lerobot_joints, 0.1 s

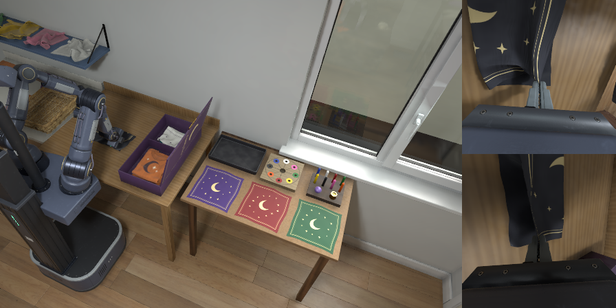R joints -22 36 -20 132 4 -17 -94, 445 -140 71, 53 15 -84, 85 1 53, 2. L joints -6 47 4 93 -22 62 -63, 446 129 77, -27 -1 -96, -96 -1 27, 2. Torso joints 484. Base. Camera -639 -1207 1564, 64 21 -74, 39 -92 7
{"right_j1.pos": -21.9, "right_j2.pos": 36.3, "right_j3.pos": -20.1, "right_j4.pos": 131.6, "right_j5.pos": 3.8, "right_j6.pos": -17.1, "right_j7.pos": -94.1, "right_grip.pos": 2, "left_j1.pos": -6.4, "left_j2.pos": 47.1, "left_j3.pos": 4.3, "left_j4.pos": 92.5, "left_j5.pos": -21.7, "left_j6.pos": 61.7, "left_j7.pos": -62.6, "left_grip.pos": 2, "t1.pos": 483.7, "forward.pos": 0.0, "left.pos": 0.0, "turn_left.pos": 0.0}

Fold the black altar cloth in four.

{"right_j1.pos": -21.3, "right_j2.pos": 36.7, "right_j3.pos": -19.5, "right_j4.pos": 132.4, "right_j5.pos": 4.8, "right_j6.pos": -18.9, "right_j7.pos": -95.4, "right_grip.pos": 0, "left_j1.pos": -6.3, "left_j2.pos": 47.4, "left_j3.pos": 4.3, "left_j4.pos": 92.6, "left_j5.pos": -21.6, "left_j6.pos": 61.8, "left_j7.pos": -62.6, "left_grip.pos": 0, "t1.pos": 485.0, "forward.pos": -0.2, "left.pos": -0.1, "turn_left.pos": 0.0}
